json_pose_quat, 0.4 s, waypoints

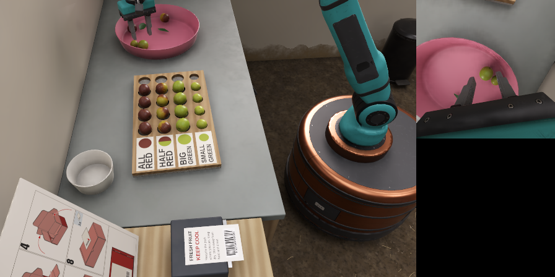R 927 -115 78, -1 0 -100, 87 49 -1, 46. Camera 703 901 721, -1 -64 -77, -100 1 0
{"arm": {"position": [0.927, -0.115, 0.078], "rotation": [0.005, -0.503, -0.864, 0.000], "gripper": 0.046}}

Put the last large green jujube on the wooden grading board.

{"arm": {"position": [0.930, -0.124, 0.073], "rotation": [0.002, -0.500, -0.866, -0.002]}}
